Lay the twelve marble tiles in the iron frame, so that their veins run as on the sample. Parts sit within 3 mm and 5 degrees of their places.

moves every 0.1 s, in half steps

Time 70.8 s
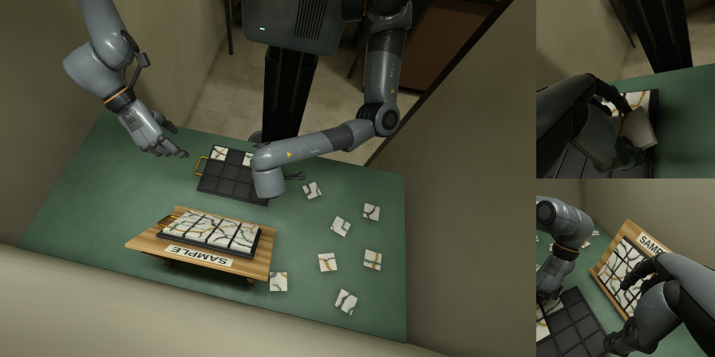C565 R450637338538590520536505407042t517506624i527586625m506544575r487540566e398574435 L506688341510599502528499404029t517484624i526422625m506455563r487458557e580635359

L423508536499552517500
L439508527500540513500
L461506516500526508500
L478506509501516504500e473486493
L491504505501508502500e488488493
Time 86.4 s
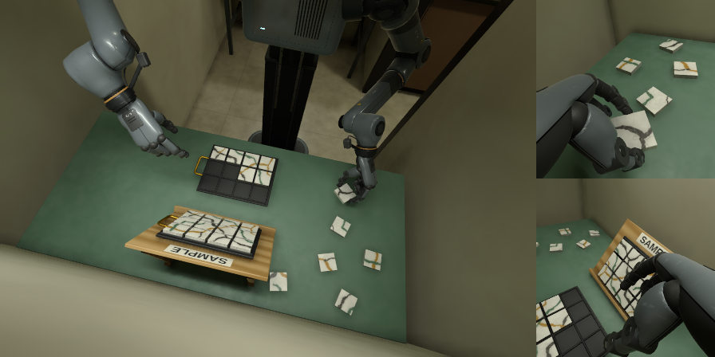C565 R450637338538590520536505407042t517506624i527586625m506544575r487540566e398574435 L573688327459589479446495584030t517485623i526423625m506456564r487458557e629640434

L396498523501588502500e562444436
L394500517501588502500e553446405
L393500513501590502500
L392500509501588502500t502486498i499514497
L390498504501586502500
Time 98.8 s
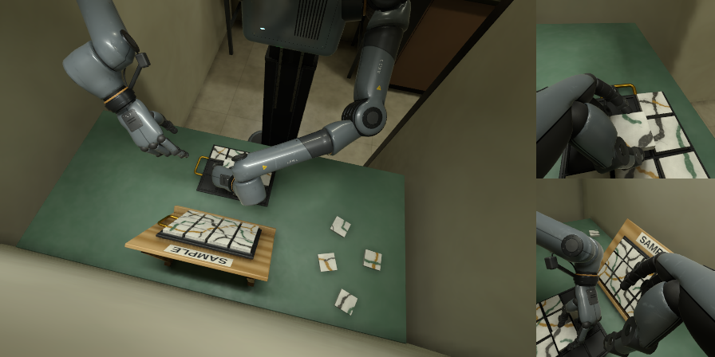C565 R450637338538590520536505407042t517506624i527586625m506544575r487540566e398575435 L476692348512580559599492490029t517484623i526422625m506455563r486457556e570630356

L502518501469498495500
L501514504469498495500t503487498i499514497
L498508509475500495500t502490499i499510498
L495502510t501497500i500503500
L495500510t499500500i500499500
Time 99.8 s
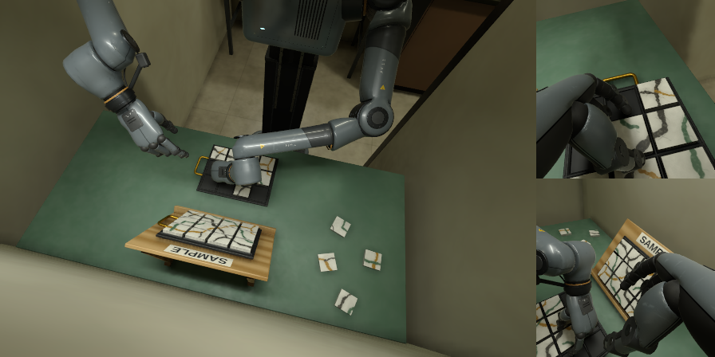C565 R450637338538590520536505407042t517506624i527586625m506544575r487540566e398575435 L475696349516590540599486493035t516488624i527418625m506455563r486457556e574629355

Lt501504500i500498500r500501505
Lm500500506r500501505
L502492499502500506500t500502500i500499500m500500505r500501505
L504478499505502515500t500502500m500501505r500501505
L511470495506496515500
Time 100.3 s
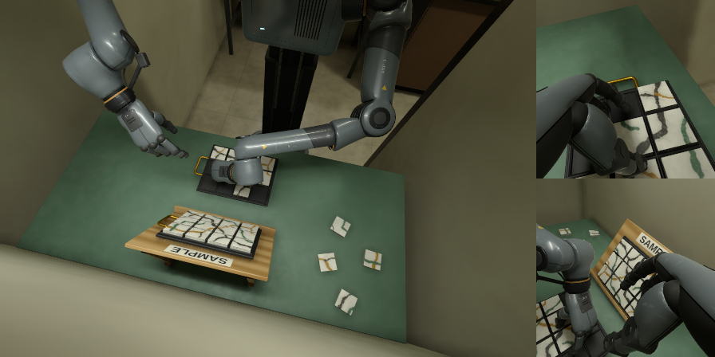C565 R450637338538590520536505407042t517506624i527586625m506544575r487540566e398575435 L476694349511590541599491492042t517493624i527415625m506456573r487459565e576630355

L526476490507482508500i500499500
L548484479509464502500m500500501e576498504
L574488468515446500500
L594490457520432503500
L608496455520422504500
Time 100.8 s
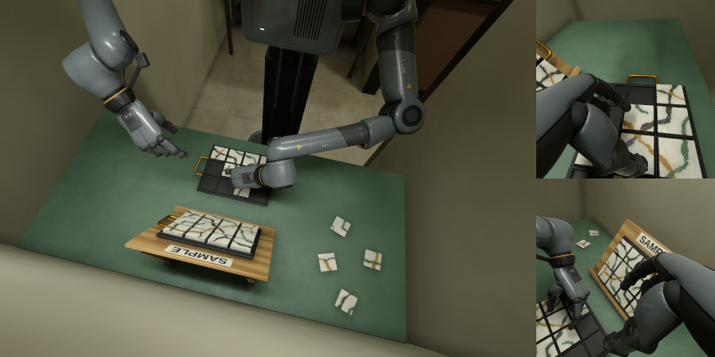C565 R450637338538590520536505407042t517506624i527586625m506544575r487540566e398575435 L490689342489585551595494530042t517494624i527414625m506456575r487459566e599630359

L612500456519418507500
L613500458515416508500
L609502459511418507500
L602502463506420507500
L600502464503420503500e544546639
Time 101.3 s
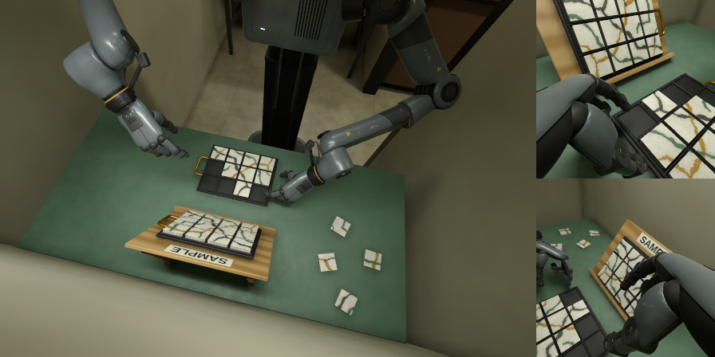C565 R450637338538590520536505407042t517506624i527586625m506544575r487540566e398575435 L519688330448577536549492587043t517494624i527414625m506456575r487459566e629631384

L602502463501416502500
L606502462499412498500
L607502460498412494500
L604502458500412492500
L603504459502412491500e413560585
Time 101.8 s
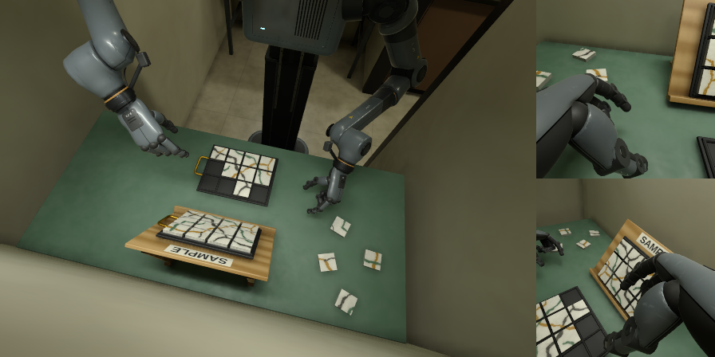C565 R450637338538590520536505407042t517506624i527586625m506544575r487540566e398575435 L547687318439578489473492596043t517494624i527414625m506456575r487459566e622648421

L599510460502414493500e408550555
L589516463503418495500e411542529
L576520469503430495500e421534507
L559522474501444496500e438526496
L542524481499460498500
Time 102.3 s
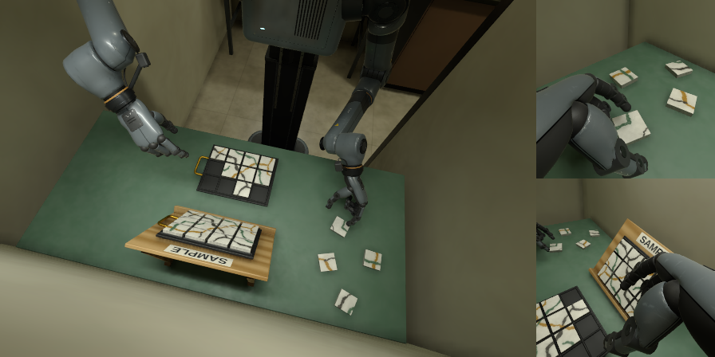C565 R450637338538590520536505407042t517506624i527586625m506544575r487540566e398575435 L570691308461581455418493557043t517494624i527414625m506456575r487459566e602657427

L528524488500474500500
L515518494500484500500
hold
L500502500
hold
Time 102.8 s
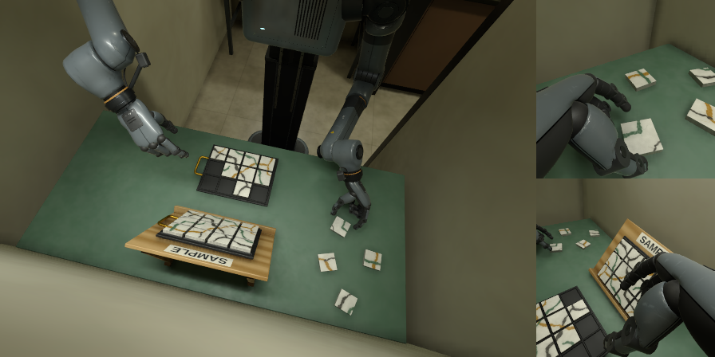C565 R450637338538590520536505407042t517506624i527586625m506544575r487540566e398575435 L574695306467580450411493546043t517494624i527414625m506456575r487459566e598659426

hold
L495514491
L490528482500498500500t500499500i500502500
L490530482
L493526490t500494500i499507500m500500498r500500499
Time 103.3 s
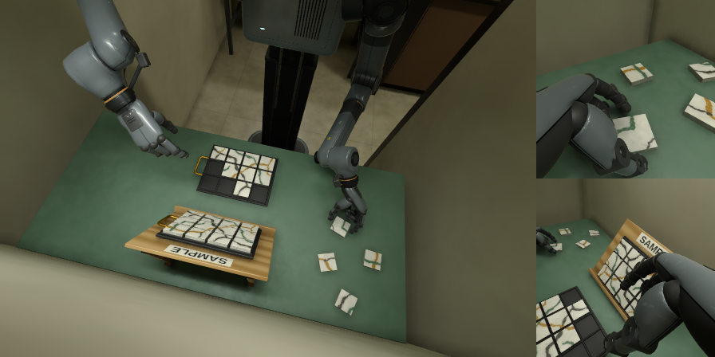C565 R450637338538590520536505407042t517506624i527586625m506544575r487540566e398575435 L573700303468580450411493545041t517493624i527415625m506456575r487459566e596660424

L496518495t500497500i500504500m500500501r500500501
L500512500t500492500i499505500m500500501
Lt500493500i499505500m500500501r500500501
Lt500497500i500500499
Lt499498500i500499500
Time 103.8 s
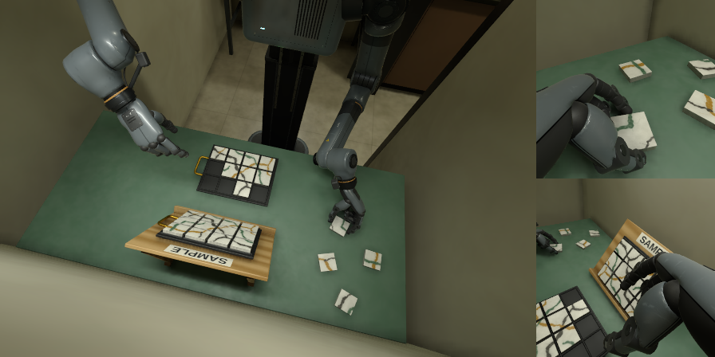C565 R450637338538590520536505407042t517506624i527586625m506544575r487540566e398575435 L572702303468580450411492545033t517488624i527421625m506456575r487460567e595660423

Li500504500
Lt500492499i499511499m500500497r500500497
Lt500486498i498517497
Lt500484498m500500497r500500497
Lt501482498i499515497m500500497r500500497
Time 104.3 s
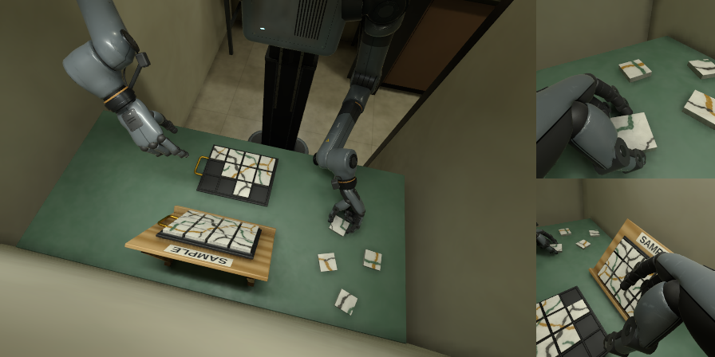C565 R450637338538590520536505407042t517506624i527586625m506544575r487540566e398575435 L572702303467580450411492545030t517487623i526425625m506456572r487459564e595660423

L502502499m500500497r500500497
Lt501483498m500500497r500500497
L502500499m500500497r500500497
L502488501
L501472502m500500497r500499497
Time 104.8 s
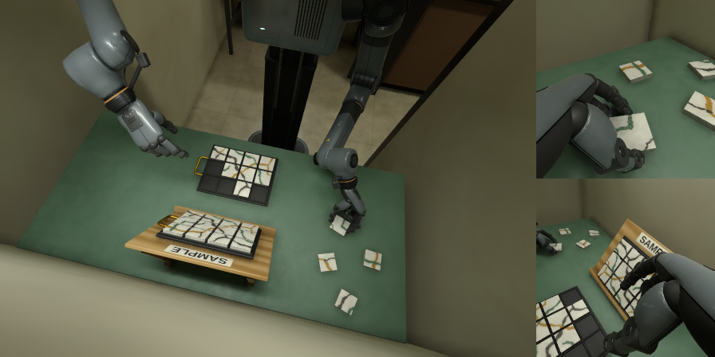C565 R450637338538590520536505407042t517506624i527586625m506544575r487540566e398575435 L572700303468580450411492545030t516487623i526425625m506456567r487459559e595660423

L486460510500504500500e507498504
L467456522500512500500m500500497e512496511
L444458537498520501500t503484498m500499498r500499499e509494524
L423464550497526503500e508494533
L407476559497532503500e508492535
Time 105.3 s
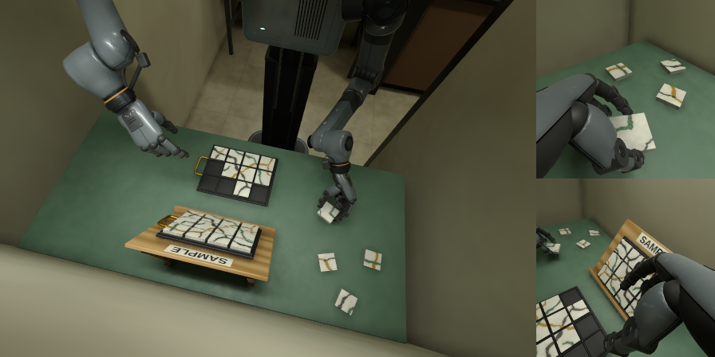C565 R450637338538590520536505407042t517506624i527586625m506544575r487540566e398575435 L558690312459579455420493559030t515487623i526425625m506455564r486458557e597659428

L397484560495536504500e509492531
L392492559495538506500t504485499i499514498e509494522
L392498559497540505500e506496515
L392500557499540504500t504485498e503498503
L389500554499538504500t503486498i499514497e500502492
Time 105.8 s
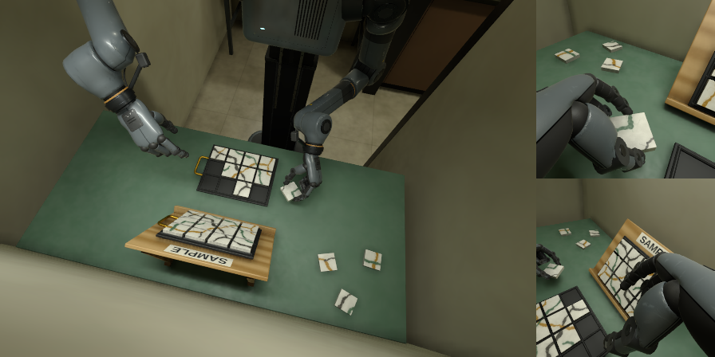C565 R450637338538590520536505407042t517506624i527586625m506544575r487540566e398575435 L528688328443577470446492584030t517486624i526424625m506455564r486458557e598658433

L386500551501538502500t503487499i499513498e492506479
L385498549500538500500t502488499i499512498e485508471
L385498547500540500500t502489499e480510462
L383500543501540498500i499511498e472512454
L383500541501540496500e461512445
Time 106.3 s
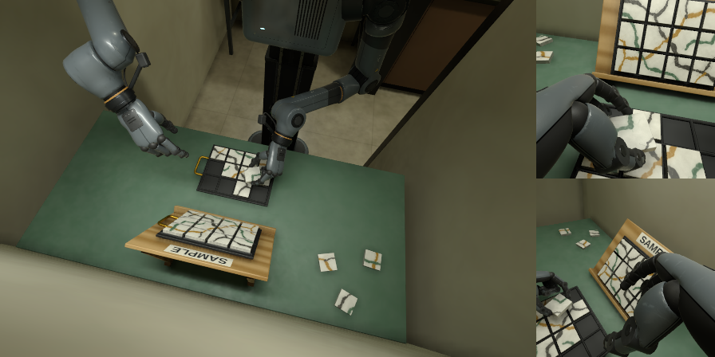C565 R450637338538590520536505407042t517506624i527586625m506544575r487540566e398574435 L496688342438578492479493597031t517487624i526424625m506455564r486458557e593660425

L382500539501538496500e463510425
L389504533501536496500t502488499e468504414
L400508528501534496500e467496410
L419510522501526496500e470492421
L438510514499520498500e477490432
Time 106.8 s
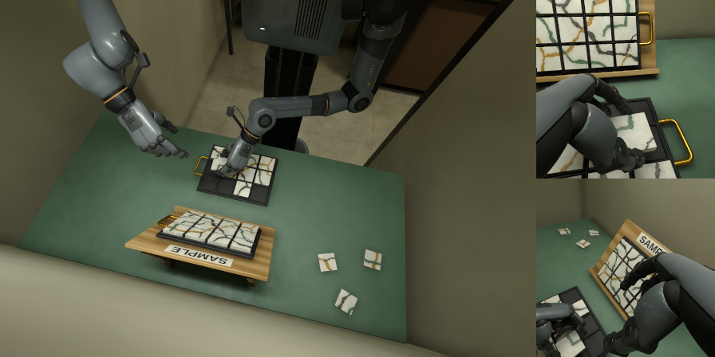C565 R450637338538590520536505407042t517506624i527586625m506544575r487540566e398574435 L469691351442581510508493599031t517487624i526424625m506455564r486458557e584661404

L459510508500514500500e486490448
L476510505500508500500e494492464
L490506503500504500500
hold
hold
hold
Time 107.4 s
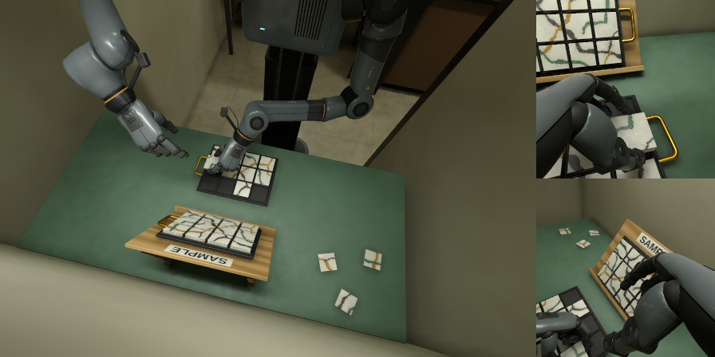C565 R450637338538590520536505407042t517506624i527586625m506544575r487540566e398575435 L464692352442581513513493599031t517487624i526424625m506455564r486458557e582659396

hold
L502512499504498484500
L502524499506496471500
L498518499506496471500
L493508498505498475500t502491499i499509498
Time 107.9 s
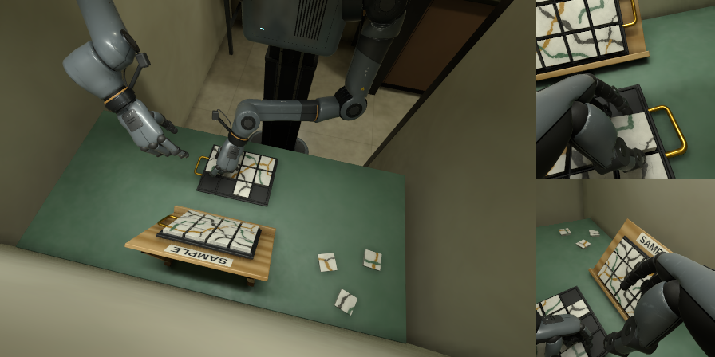C565 R450637338538590520536505407042t517506624i527586625m506544575r487540566e398575435 L464696352457589516509487599031t517487624i526424625m506455564r486458557e576658394

L490502495t501497500i500503500
L492500494501500496500t500501500i500499500
L496500495t500501500
Lt500501500i500498500
Lt500502500i500497500
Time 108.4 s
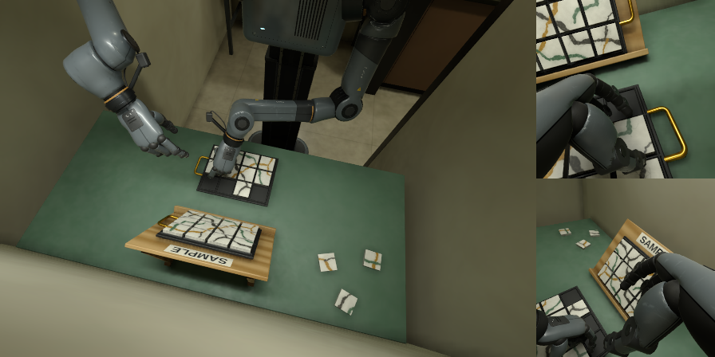C565 R450637338538590520536505407042t517506624i527586625m506544575r487540566e398575435 L463696351461590517509486599034t517489624i526422625m506455564r486458557e571657392

Lt500505500i501493500m500500502r500501501
Lt500506500m500501505r500501505
Lt500502500m500500506r500502506
L501496502498500501500t500501500i500497500m500500506r500502506
L501484502490502503500m500500506r500501505
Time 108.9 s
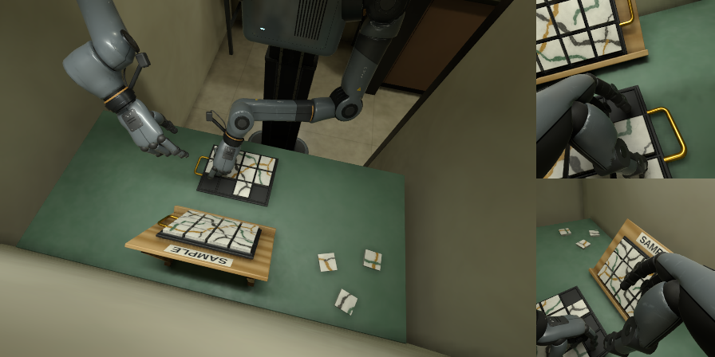C565 R450637338538590520536505407042t517506624i527586625m506544575r487540566e398575435 L463696351460590515509487599042t517494624i527415625m506456571r487460564e571657392

L503472503483500505500
L524472503487492506500e528504508
L550478500496484507500m500500501r500500501e543506517
L580484495502474512500e563510537
L604488492503464516500e579510556
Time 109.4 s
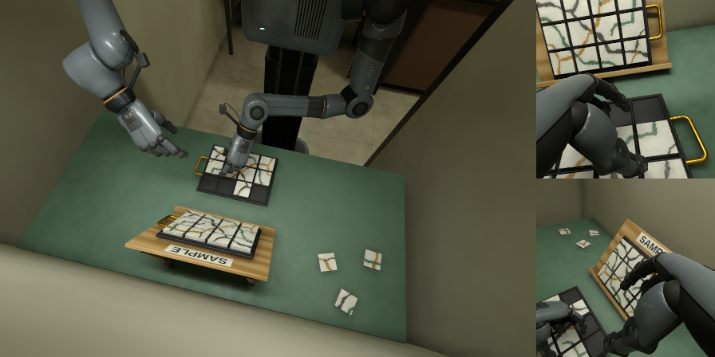C565 R450637338538590520536505407042t517506624i527586625m506544575r487540566e398575435 L476689350452588503495494600042t517494624i527414625m506456574r487460566e581659397

L617492488499456519500e587504568
L624496482497450520500e583498575
L624500474497448520500e572492574
L621502466495446518500e558488568
L617504457495444512500e536490558
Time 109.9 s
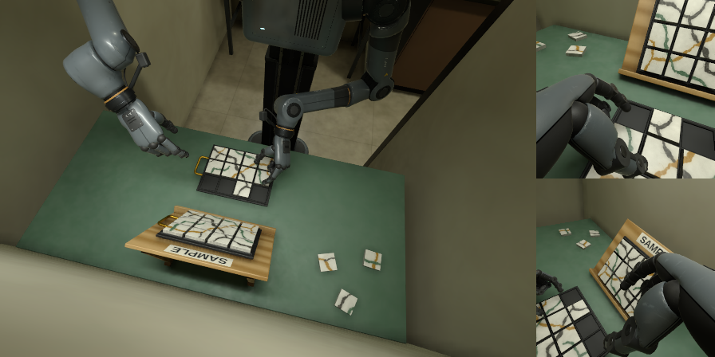C565 R450637338538590520536505407042t517506624i527586625m506544575r487540566e398575435 L509688342442578475451492587042t517494624i527414625m506456574r487460566e602658416

L612504448496442507500e515494544
L604504436497442503500e495502525
L597502427498440501500e475508506
L590502417501440498500e456516484
L581500407503440495500e440518461
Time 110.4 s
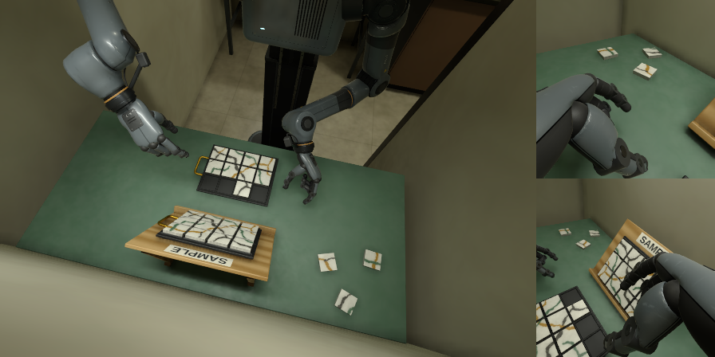C565 R450637338538590520536505407042t517506624i527586625m506544575r487540566e398575435 L536688322462576447414492550042t517494624i527414625m506456574r487460566e600659421

L572500397505440494500e427516438
L562502392507442496500e427508415
L552506388508446498500e442494388
L543508387506448498500e444482383
L533510400501456498500e441476399
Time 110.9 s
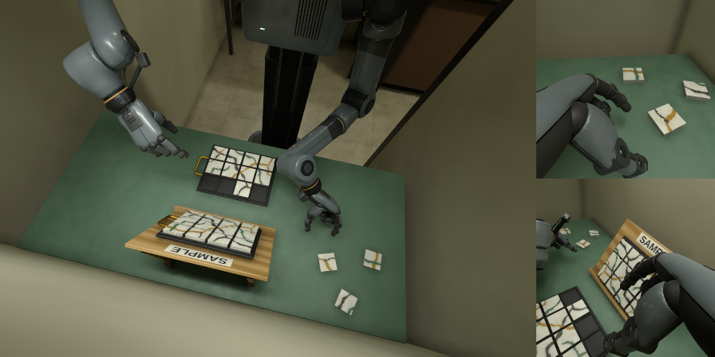C565 R450637338538591520536505407042t517506624i527586625m506544575r487540566e398575435 L552690293493579440400492501042t517494624i527414625m506456574r487460566e583659397

L522514418501464498500e444472419
L515514439500474500500
L510512455500482500500
L507512473500490500500
L504512484498494501500
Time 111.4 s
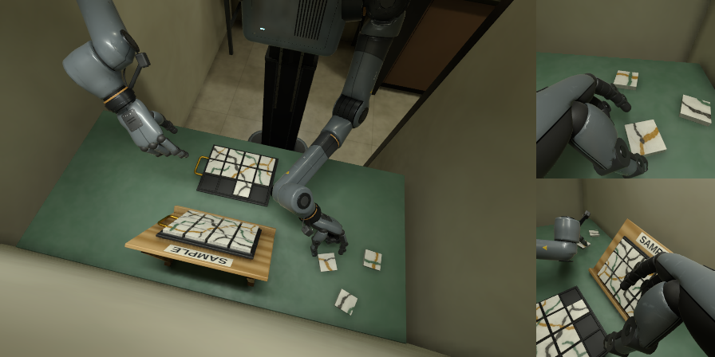C565 R450637338538590520536505407042t517506624i527586625m506544575r487540566e398575435 L556694280505580440402493482042t517494624i527414625m506456574r487460566e573653381

L502508493
hold
hold
L500500500
L501504498
L502516487500498500500
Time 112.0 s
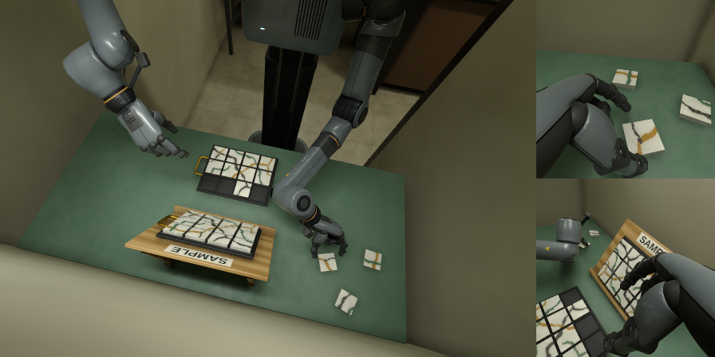C565 R450637338538590520536505407042t517506624i527586625m506544575r487540566e398575435 L556695279505579439402492481042t517494624i527414625m506456574r487460566e572652380

L504528478t500499500i500502500
L502530479500498500500
L502526485t500494500i499507500m500500498r500499498
L500520494t500497500i500504500m500500501r500499500
L500512500t500493500i500505500r500500501
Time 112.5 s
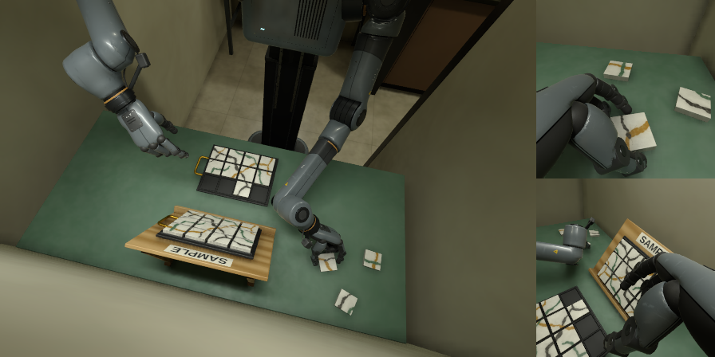C565 R450637338538590520536505407042t517506624i527586625m506544575r487540566e398575435 L557702274506579440402492480036t517490624i527419625m506456574r487459565e569649376

Lt500493500i500505500
Lt500498500m500500499
L502504499t499494500i499508499m500500497r500500498
Lt500488499i499513498r500500497
Lt500487498i499513497m500500497
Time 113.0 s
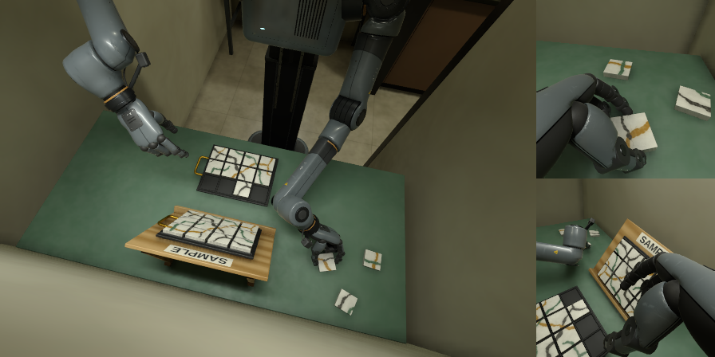C565 R450637338538590520536505407042t517506624i527586625m506544575r487540566e398575435 L556702274506579439402492480031t517488624i526424625m506456573r487460565e569649376

Lt501483498i499516497m500500497r500500497
L502502499t501482498m500500497r500500497
L502488501t501483498m500500497r500500497
L503474503m500500497r500500497
L501466510499504498500t502484498m500500497r500500497
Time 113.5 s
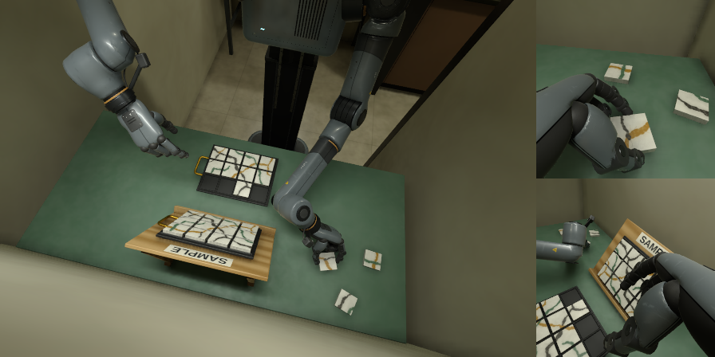C565 R450637338538590520536505407042t517506624i527586625m506544575r487540566e398575435 L557698275506579439402492480030t516487624i526424625m506456568r487460560e569650377

L500466521500508500500
L501470533500512500500t503486498i499514497m500500497r500499498
L503474545499518498500i499513498m500500497
L501478560498526499500t503487499e557530564
L500478575496532501500m500499499r500499499e570528579
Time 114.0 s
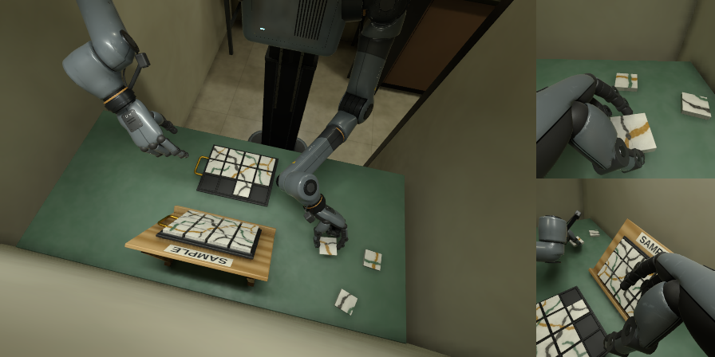C565 R450637338538590520536505407042t517506624i527586625m506544575r487540566e398575435 L557691287496579438400493498030t516487624i526424625m506456564r487459558e579656388

L495482593496540501500t503488499i499513498e581524597
L486486606494550502500t503488499i499512498r500499499e591512609
L471492613495560504500t503489499i499511498r500499499e598496611
L455496614495568504500e600478597
L433498605497572503500e590470569
